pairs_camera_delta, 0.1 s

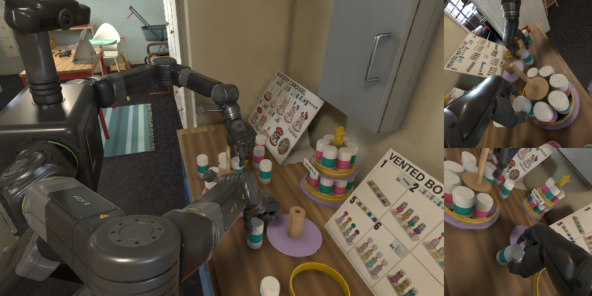R 93 203 759, 2 85 53, 66 -41 63, 28, tips 15 17 124, 15 77 125, 7 43 74, -10 40 66, -21 39 59. L 51 41 940, 1 85 52, -49 -45 75, 22, tips 15 -21 124, 16 -71 125, 6 -45 63, -10 -42 56, -22 -42 51. Base. Camera 675, -2 -85 -53

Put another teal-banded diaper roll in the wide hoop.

R: position x=+0 y=+0 z=+0 rotation rx=+0.1 ry=+0.0 rz=-0.1 grip=-5 thumb thumb_x=+0 thumb_y=+3 thumb_z=+0 index index_x=+0 index_y=-5 index_z=+0 middle middle_x=+0 middle_y=+0 middle_z=+0 ring ring_x=+0 ring_y=+0 ring_z=-1 little little_x=+0 little_y=+0 little_z=+1 | L: position x=+1 y=+20 z=+12 rotation rx=+0.2 ry=+0.1 rz=-0.1 grip=-14 thumb thumb_x=+0 thumb_y=-4 thumb_z=+0 index index_x=+0 index_y=+4 index_z=-1 middle middle_x=+0 middle_y=+0 middle_z=+0 ring ring_x=+0 ring_y=+0 ring_z=+0 little little_x=+0 little_y=+0 little_z=+0 | base forward=+0 left=+0 turn_left=+0.0
